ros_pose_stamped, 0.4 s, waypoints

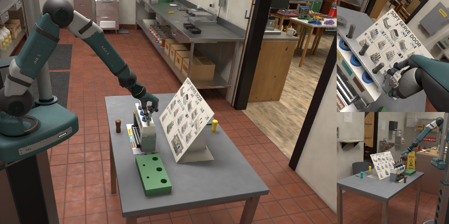R 241 500 1052, 0 0 -100, 37 93 0, 3, tips 1 34 124, 30 59 125, 7 44 71. Base. Camera 1001 -363 1714, -53 70 -49, 77 63 7
pose: {position: {x: 0.2408, y: 0.5004, z: 1.0518}, orientation: {x: 0.186, y: 0.982, z: 0.002, w: 0.000}}
gripper: {position: 0.0029}
thumb: {thumb_x: 0.0006, thumb_y: 0.0337, thumb_z: 0.1241}
index: {index_x: 0.0297, index_y: 0.0593, index_z: 0.1252}
middle: {middle_x: 0.0067, middle_y: 0.0438, middle_z: 0.0710}
base: {forward: 0.0000, left: 0.0000, turn_left: 0.000}

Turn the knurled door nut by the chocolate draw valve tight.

pose: {position: {x: 0.2407, y: 0.4999, z: 1.0516}, orientation: {x: 0.186, y: 0.982, z: 0.001, w: 0.001}}
gripper: {position: 0.0001}
thumb: {thumb_x: 0.0149, thumb_y: 0.0386, thumb_z: 0.1213}
index: {index_x: 0.0197, index_y: 0.0526, index_z: 0.1214}
middle: {middle_x: 0.0067, middle_y: 0.0438, middle_z: 0.0711}
base: {forward: 0.0001, left: 0.0000, turn_left: 0.000}
